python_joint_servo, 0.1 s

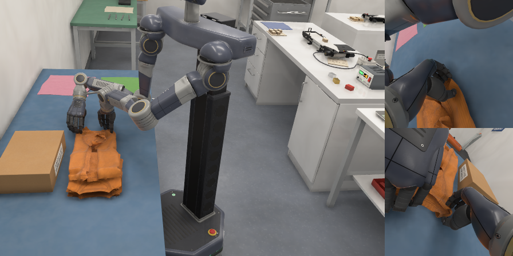R joints 37 13 6 86 46 -101 -88, 411 -313 819, 11 14 -98, 58 80 17, 33, tips 15 23 124, 21 71 125, 4 71 125, -13 72 122, -27 74 109. L joints -24 61 -84 61 74 -56 -29, 287 -246 818, 6 16 -99, 35 92 17, 32, tips 15 -23 125, 21 -70 125, 4 -70 125, -13 -72 122, -28 -74 109. Torso joints 611. Base. Camera 929 1092 1727, -56 -64 -52, -78 62 7
right.servo_j([0.652, 0.232, 0.102, 1.508, 0.811, -1.768, -1.540])
right.gripper.move(0.033)
right.move_thumb(0.015, 0.023, 0.124)
right.move_index(0.021, 0.071, 0.125)
right.move_middle(0.004, 0.071, 0.125)
right.move_ring(-0.013, 0.072, 0.122)
right.move_little(-0.027, 0.074, 0.109)
left.servo_j([-0.425, 1.057, -1.474, 1.067, 1.299, -0.975, -0.508])
left.gripper.move(0.032)
left.move_thumb(0.015, -0.023, 0.125)
left.move_index(0.021, -0.070, 0.125)
left.move_middle(0.004, -0.070, 0.125)
left.move_ring(-0.013, -0.072, 0.122)
left.move_little(-0.028, -0.074, 0.109)
torso.move(0.611)
base.move(0.000, 0.000, 0.000)

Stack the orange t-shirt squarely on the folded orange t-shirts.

right.servo_j([0.650, 0.234, 0.101, 1.500, 0.810, -1.763, -1.542])
right.gripper.move(0.027)
right.move_thumb(0.015, 0.029, 0.123)
right.move_index(0.021, 0.066, 0.125)
right.move_middle(0.004, 0.068, 0.125)
right.move_ring(-0.013, 0.068, 0.122)
right.move_little(-0.027, 0.069, 0.109)
left.servo_j([-0.429, 1.053, -1.476, 1.055, 1.300, -0.976, -0.513])
left.gripper.move(0.030)
left.move_thumb(0.015, -0.028, 0.124)
left.move_index(0.021, -0.068, 0.125)
left.move_ring(-0.013, -0.066, 0.122)
left.move_little(-0.028, -0.068, 0.109)
